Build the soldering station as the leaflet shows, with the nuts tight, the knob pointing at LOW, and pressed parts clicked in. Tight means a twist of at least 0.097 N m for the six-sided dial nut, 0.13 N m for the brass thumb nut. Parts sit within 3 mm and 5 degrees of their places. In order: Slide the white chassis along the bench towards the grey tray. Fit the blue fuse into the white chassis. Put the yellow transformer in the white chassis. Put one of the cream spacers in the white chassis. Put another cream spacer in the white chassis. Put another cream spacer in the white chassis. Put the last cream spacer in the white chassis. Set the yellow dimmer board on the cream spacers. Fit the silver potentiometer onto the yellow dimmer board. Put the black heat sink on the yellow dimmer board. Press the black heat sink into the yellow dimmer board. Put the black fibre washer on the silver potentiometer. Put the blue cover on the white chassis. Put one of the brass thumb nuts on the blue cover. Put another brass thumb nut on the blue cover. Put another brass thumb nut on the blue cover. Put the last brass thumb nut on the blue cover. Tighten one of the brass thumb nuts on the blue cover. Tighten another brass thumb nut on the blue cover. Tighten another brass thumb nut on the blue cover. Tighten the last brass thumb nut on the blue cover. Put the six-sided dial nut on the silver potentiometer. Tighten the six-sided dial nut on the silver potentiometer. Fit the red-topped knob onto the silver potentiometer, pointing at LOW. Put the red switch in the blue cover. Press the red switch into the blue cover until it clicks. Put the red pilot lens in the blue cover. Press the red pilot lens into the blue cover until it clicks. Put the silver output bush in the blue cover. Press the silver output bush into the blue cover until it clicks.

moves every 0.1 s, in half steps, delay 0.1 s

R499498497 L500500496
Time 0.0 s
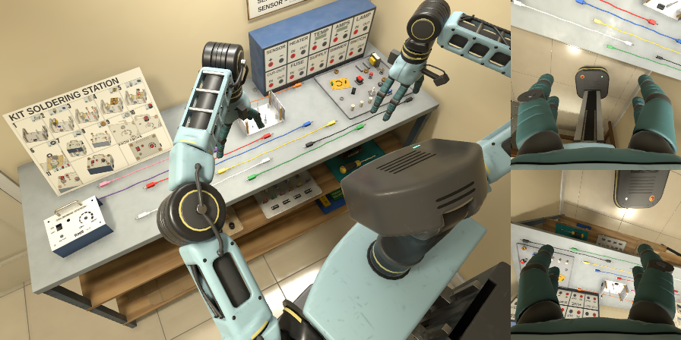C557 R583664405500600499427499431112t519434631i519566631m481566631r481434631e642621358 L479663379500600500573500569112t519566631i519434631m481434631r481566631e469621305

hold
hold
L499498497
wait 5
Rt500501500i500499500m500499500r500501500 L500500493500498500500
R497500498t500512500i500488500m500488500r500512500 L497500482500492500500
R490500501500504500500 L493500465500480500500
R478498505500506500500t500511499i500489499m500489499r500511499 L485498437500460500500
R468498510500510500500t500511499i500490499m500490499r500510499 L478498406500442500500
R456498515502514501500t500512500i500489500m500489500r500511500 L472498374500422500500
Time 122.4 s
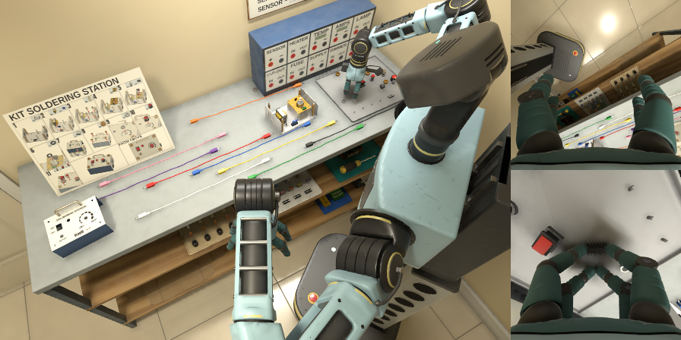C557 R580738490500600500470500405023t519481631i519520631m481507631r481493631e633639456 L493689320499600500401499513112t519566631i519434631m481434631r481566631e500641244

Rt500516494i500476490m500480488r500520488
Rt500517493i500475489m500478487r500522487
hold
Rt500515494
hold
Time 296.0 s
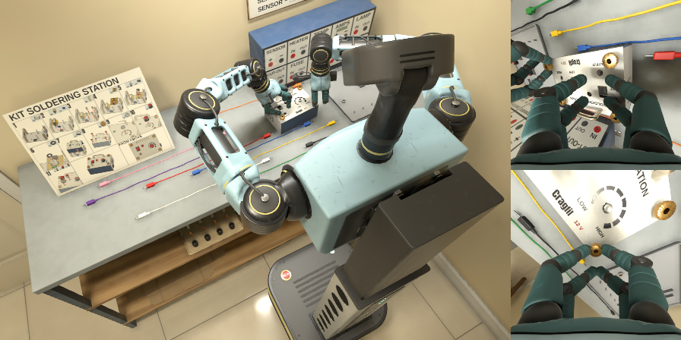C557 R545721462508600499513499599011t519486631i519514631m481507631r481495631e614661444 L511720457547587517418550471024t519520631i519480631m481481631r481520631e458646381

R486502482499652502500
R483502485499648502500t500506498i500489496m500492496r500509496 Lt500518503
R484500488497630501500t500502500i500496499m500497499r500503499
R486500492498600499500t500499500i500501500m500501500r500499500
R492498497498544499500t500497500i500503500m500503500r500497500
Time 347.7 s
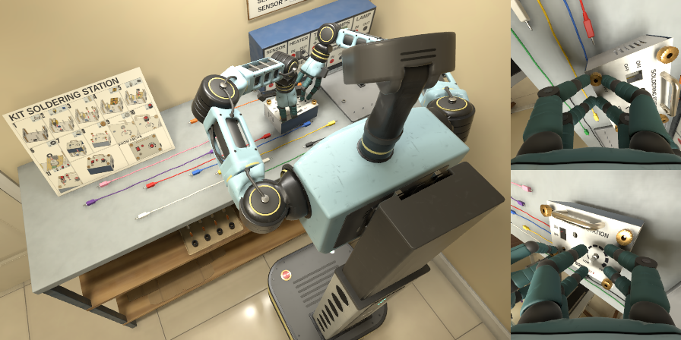C557 R530720469463586466563550559022t519481631i519519631m481519631r481481631e612669443 L516721445508600501496500600012t518514630i519486630m481494631r481506631e469642387

Ri500522503 L487502483500656500500
L484502483500656500500
L481502488500656500500
L479502492500656500500
L476502497500656500500e499508502
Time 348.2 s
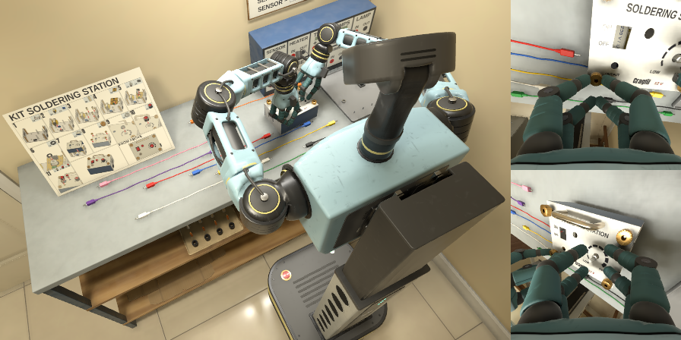C557 R530720469463586466563550559022t519481631i519519631m481519631r481481631e612669443 L514721441504600493585500552012t518514630i519486630m481494631r481506631e467646387

L476502501500656500500e500500500
L477502507499656502500t501492497i499511496
L478502512499656502500i499511496
L481502516499656502500i499511496
L484502518498652499500t500494498i499509497m500509496r500491496
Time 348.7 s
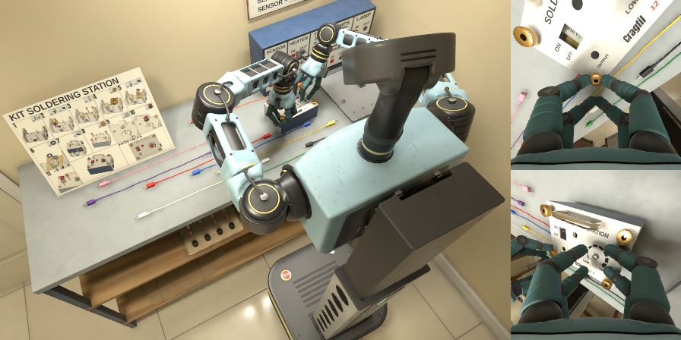C557 R530720469463587466563550559022t519481631i519519631m481519631r481481631e612669443 L509721441496600493587500450012t519514630i519486630m481494631r481506631e467647387

L488502519498632499500t500498499i500503499m500503498r500497498
Ri500522503 L492502516500600500500t500501500i500499500m500499500r500501500
L497500508500544500500t500503500i500497500m500497500r500503500
L500500500500486500500t500505500i500495500m500495500r500505500
L505500492500426500500t500506500i500494500m500489500r500511500
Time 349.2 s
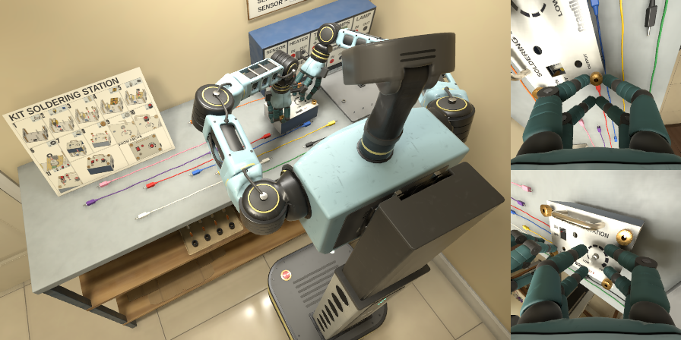C557 R530720469463587466563550559022t519481631i519519631m481520631r481481631e612669443 L507721444492600498524500403016t519516631i519484631m481493631r481508631e467648387

L508500486500386500500t500503500i500497500
L514500485500360500500t500499500i500501500e503488499
L516500486500350500500i500502500
Rm500527503 L520500491498346499500
Ri500523503 L522502495498346499500
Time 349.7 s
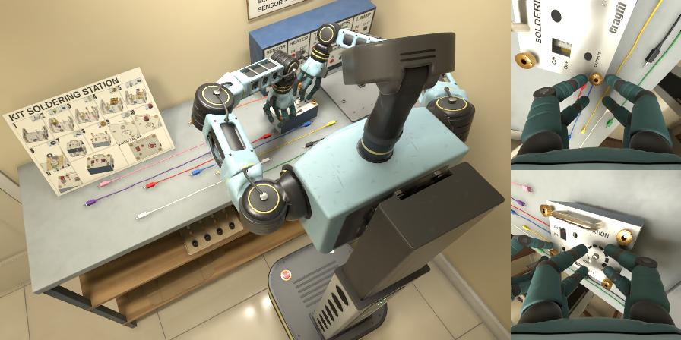C557 R530720469463587466563550559022t519481631i519519631m481520631r481481631e612669443 L509721442495600494581500442023t519519631i519481631m481482631r481518631e467647387

Ri500523502m500527502 L521502501498344499500
L521502504500344500500
L521500508500344500500
L519500514500344500500e506486501
L517500518498344499500e509480501
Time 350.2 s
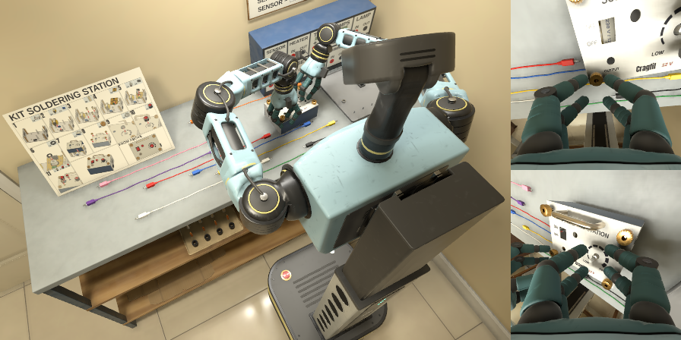C557 R530720469463587466563550559023t519481631i519520631m481520631r481481631e612669443 L513721441504600493590500543021t519519631i519482631m481482631r481519631e467646387

Ri500522503m500526503 L513502520498344499500
L508502521498346499500
L504502524500346500500
L499500525500344500500
L494500525500344500500
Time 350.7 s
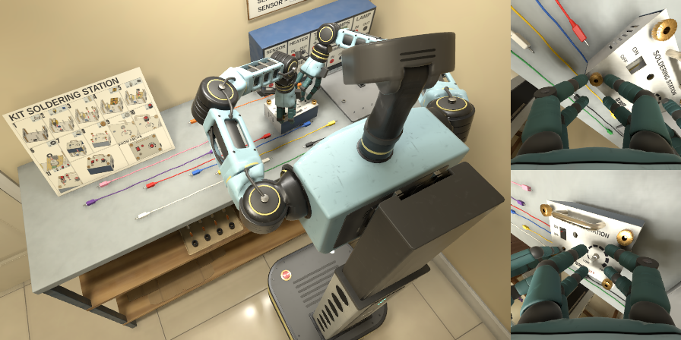C557 R530720469463587466563550559023t519481631i519520631m481520631r481481631e612669443 L516721445508600499507500600021t519519631i519482631m481482631r481519631e469642387

L489500521501344498500
L486500519500344500500t500496500i500504500m500506500r500495500
L482502514500344500500
L481502512500344500500t500496500i500504500r500495500e528466501
L479502508500344500500t500496500i500499500m500506500r500495500e531466500
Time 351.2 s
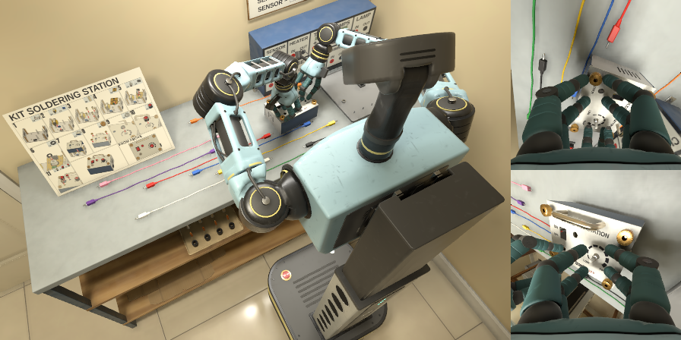C557 R530720469463587466563550559023t519481631i519520631m481520631r481481631e612669443 L514721449504600507416500554017t519516631i519484631m481485631r481516631e472637387

Rm500526504 L477502502500348500500t500498500m500506500r500495500e531468500
Ri500521504 L481500500500368500500t500501500m500506500r500495500e526474500
L485500498500396500500m500506500r500495500e522480499
L491500499500432500500r500495500
Rm500526503 Lt500499500i500501500m500501500r500499500
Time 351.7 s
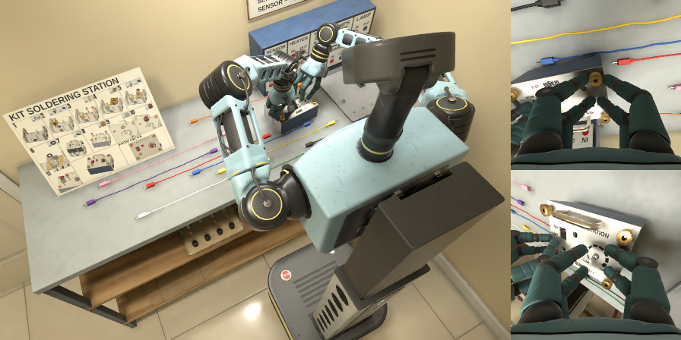C557 R530720469463587466563550559023t519481631i519520631m481520631r481481631e612669443 L510721449497600508407500462018t519516631i519483631m481493631r481509631e477631387

Lt500495499i500506499m500506497r500495498
Lt500492497i500511496m500511494r500490495
Ri500522503 Lt500491496i500513495m500513493r500487493
Lr500488494
L502502501500504500500t500492497m500512494r500488494
L503502502500524500500
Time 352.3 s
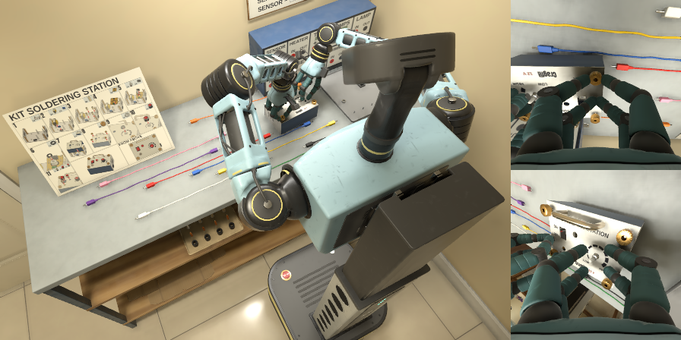C557 R530720469463587466563550559022t519481631i519519631m481519631r481481631e612669443 L509721449495600507415500448012t519514630i519486630m481495631r481507631e478631387

L508502503500552500500
L512502503500590500500
L517502503500620500500
L519502500500640500500
L521502497500650500500
